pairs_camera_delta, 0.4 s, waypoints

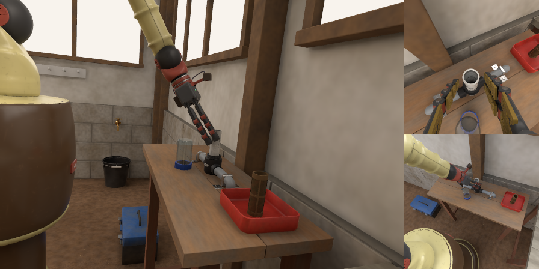R 31 2 844, 50 87 5, -15 15 -98, 58. Camera 270, 10 -98 -17

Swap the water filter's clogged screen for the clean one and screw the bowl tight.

position x=-28 y=-33 z=+2 rotation rx=+1.9 ry=+0.6 rz=+6.2 grip=+18
